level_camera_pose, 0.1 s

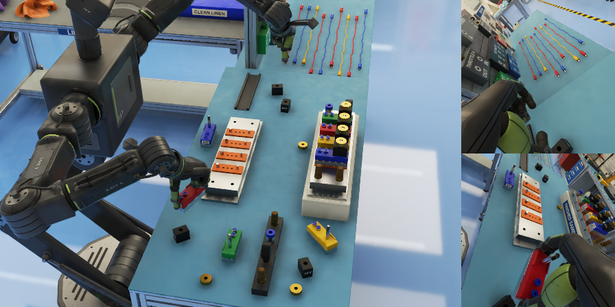R -133 1007 1127, 1 100 0, 60 0 80, 79, tips 15 1 125, 24 95 126, 7 95 125, -10 43 56, -22 41 51. L 152 990 1762, 1 100 3, -24 3 -97, 24, tips 17 -20 106, 16 -74 107, 7 -44 74, -10 -40 66, -21 -39 60. Base. Camera 1122, -2 62 79, 100 3 0
R467752532501600500560500580079t500500500i500500500m500500500r500500500l500500500 L538748690501600503476503403024t500500500i500500500m500500500r500500500l500500500 B500500500

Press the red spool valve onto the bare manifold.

R471750544500600501574500568064t501523500i499489501m500490500l501499500 L538748691m500500499l500500499
